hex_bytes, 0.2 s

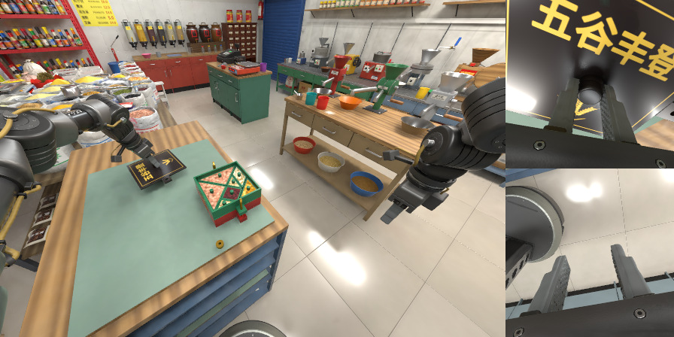R 366 380 253, 0 100 1, 84 0 54, 46. L -434 475 575, 16 96 22, -81 0 59, 24. Base. Camera 571, 0 66 75, 100 0 0

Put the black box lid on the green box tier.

80080080080080080095671B68364A7128044EBFF3800800800
